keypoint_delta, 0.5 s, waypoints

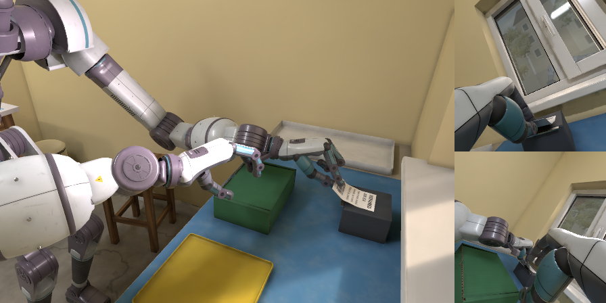R 30 391 606, 58 76 28, 69 -65 33, 58, tips 21 18 153, 30 97 155, 6 97 155. L 289 441 686, 67 68 -30, -69 72 8, 0, tips 21 -46 153, 26 -61 154, 8 -54 85. Base. Camera 554, 0 46 89, 100 -1 0

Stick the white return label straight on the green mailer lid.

R500500500496502499502497502t500500500i500500500m500500500 L425436527512484490510482491t501494498i500501500m500499496 B500500500
